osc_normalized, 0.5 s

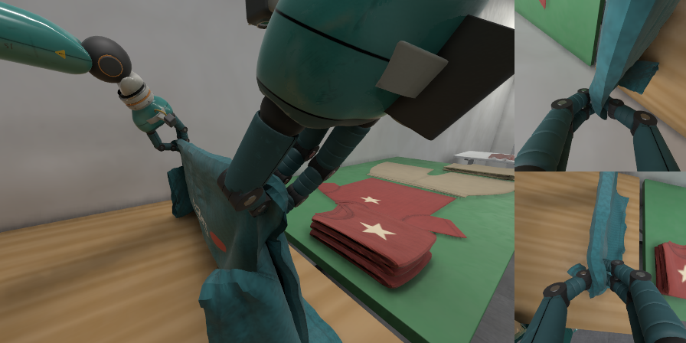R 343 52 231, 41 41 -82, 82 -56 13, 0, tips 0 -9 146, 12 5 147, -12 4 148. L 647 375 231, 69 -2 -72, -65 42 -63, 0, tips 0 8 145, 12 -5 148, -12 -5 147. Base. Head 15 15. Camera 199 24 294, 93 25 -26, 26 -97 0

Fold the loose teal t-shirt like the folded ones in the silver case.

[0.073, -0.066, 0.000, 0.000, 0.000, 0.000, 1.00, 0.000, 0.000, 0.000, 0.000, 0.000, 0.000, 0.000, 0.000, 0.000, 0.073, -0.063, 0.002, 0.000, 0.000, 0.000, 1.00, 0.000, 0.000, 0.000, 0.000, 0.000, 0.000, 0.000, 0.000, 0.000, -0.064, 0.060, 0.000, 0.000, 0.000]
